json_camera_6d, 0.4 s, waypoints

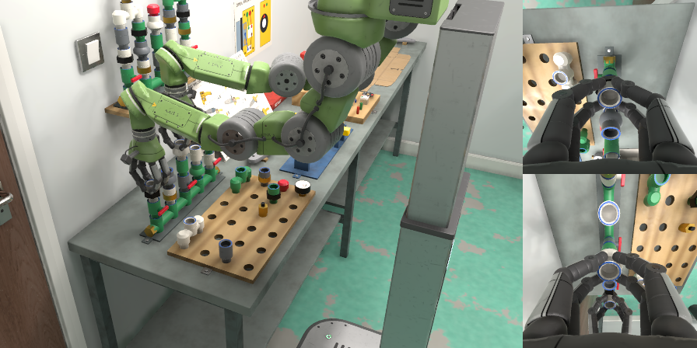R -234 -91 1478, 0 86 51, 91 21 -36, 5, tips 19 -10 145, 18 12 145, -18 14 146, -18 -17 146. L -300 31 1393, 0 85 53, -88 -25 41, 6, tips 21 9 145, 18 -13 145, -18 -13 146, -18 13 146. Base. Camera 904, 0 -85 -53
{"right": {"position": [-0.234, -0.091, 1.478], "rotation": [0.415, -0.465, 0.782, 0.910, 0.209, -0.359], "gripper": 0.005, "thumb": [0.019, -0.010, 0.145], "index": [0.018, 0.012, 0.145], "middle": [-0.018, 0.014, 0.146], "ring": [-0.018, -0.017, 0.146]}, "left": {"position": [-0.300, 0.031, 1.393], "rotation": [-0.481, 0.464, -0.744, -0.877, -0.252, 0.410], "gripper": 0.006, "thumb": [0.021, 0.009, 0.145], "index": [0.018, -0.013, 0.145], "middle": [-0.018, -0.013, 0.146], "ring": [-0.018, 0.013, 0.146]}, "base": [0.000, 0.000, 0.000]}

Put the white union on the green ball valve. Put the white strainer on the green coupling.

{"right": {"position": [-0.234, -0.093, 1.477], "rotation": [0.414, -0.471, 0.779, 0.910, 0.210, -0.356], "gripper": 0.000, "thumb": [0.019, -0.006, 0.143], "index": [0.018, 0.001, 0.141], "middle": [-0.018, 0.001, 0.141], "ring": [-0.018, -0.003, 0.141]}, "left": {"position": [-0.302, 0.029, 1.392], "rotation": [-0.480, 0.463, -0.745, -0.877, -0.254, 0.408], "gripper": 0.000, "thumb": [0.019, 0.000, 0.140], "index": [0.018, 0.005, 0.136], "middle": [-0.018, 0.006, 0.137], "ring": [-0.018, -0.006, 0.137]}, "base": [0.000, 0.000, -0.001]}
